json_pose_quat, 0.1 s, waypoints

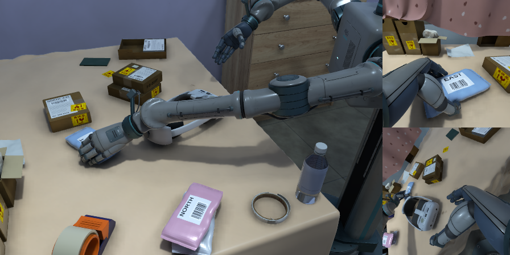R 485 -116 149, 13 93 -34, 77 -31 -55, 93, tips 15 -10 122, 21 103 119, 4 105 123, -13 105 119, -28 101 98. L 857 284 19, 52 -37 -77, -69 -71 -13, 72, tips 17 -2 122, 21 -89 123, 4 -90 123, -11 -93 119, -28 -88 105. Camera 526 990 622, 6 -80 -59, -100 -8 0
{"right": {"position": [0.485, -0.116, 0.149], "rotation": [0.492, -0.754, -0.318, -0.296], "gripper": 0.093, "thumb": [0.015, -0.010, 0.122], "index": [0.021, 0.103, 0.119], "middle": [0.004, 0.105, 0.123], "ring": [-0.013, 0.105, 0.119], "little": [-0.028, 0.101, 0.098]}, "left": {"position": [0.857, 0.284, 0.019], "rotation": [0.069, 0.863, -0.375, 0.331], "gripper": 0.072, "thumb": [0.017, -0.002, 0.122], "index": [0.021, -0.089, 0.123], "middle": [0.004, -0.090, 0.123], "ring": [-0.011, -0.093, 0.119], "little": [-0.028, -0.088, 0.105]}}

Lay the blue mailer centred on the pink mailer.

{"right": {"position": [0.486, -0.116, 0.149]}, "left": {"position": [0.857, 0.283, 0.015], "rotation": [0.074, 0.864, -0.374, 0.329], "gripper": 0.056, "thumb": [0.016, -0.021, 0.121], "index": [0.020, -0.082, 0.124], "middle": [0.004, -0.086, 0.123], "ring": [-0.012, -0.086, 0.120], "little": [-0.028, -0.087, 0.105]}}
